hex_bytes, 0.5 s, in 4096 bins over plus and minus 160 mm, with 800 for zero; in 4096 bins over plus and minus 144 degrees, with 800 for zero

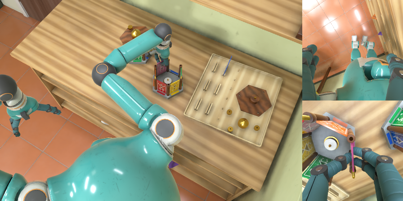R 13 1130 778, -2 100 6, -49 -7 87, 0, tips 0 -8 145, 12 6 146, -12 6 146. L -421 881 371, 0 100 0, 88 0 47, 126, tips 0 75 145, 12 -74 147, -12 -74 147. Base. Camera 1257, -3 89 45, 100 3 0

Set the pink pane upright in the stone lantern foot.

8007F68828008017F9FFE800800800800800800800800800800800800800800800000800800800800800800800800800800800800
